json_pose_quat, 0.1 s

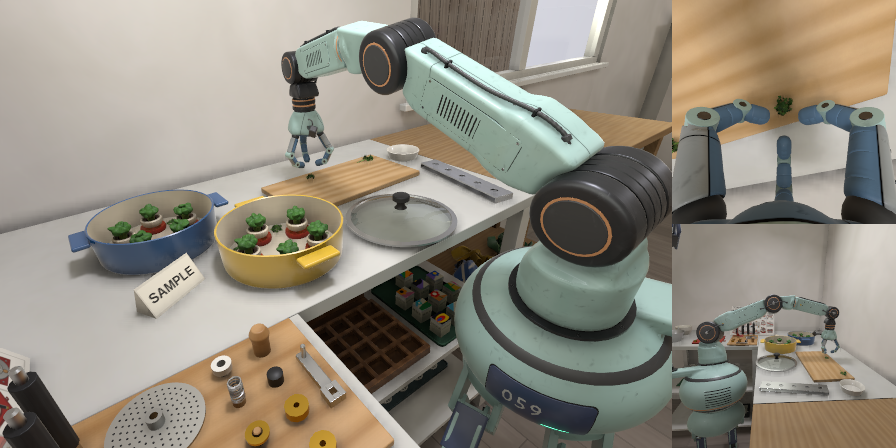R -256 -651 54, -1 0 -100, 36 -93 0, 36, tips 0 -26 132, 22 13 132, -23 13 132. Base. Camera 481 -28 395, -71 -52 -48, -57 82 -4
{"arm": {"position": [-0.256, -0.651, 0.054], "rotation": [0.001, -0.984, -0.181, 0.003], "gripper": 0.036, "thumb": [0.000, -0.026, 0.132], "index": [0.022, 0.013, 0.132], "middle": [-0.023, 0.013, 0.132]}, "base": [0.000, 0.000, 0.000]}

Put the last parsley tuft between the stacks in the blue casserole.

{"arm": {"position": [-0.256, -0.651, 0.044], "rotation": [-0.002, -0.984, -0.181, 0.004]}}
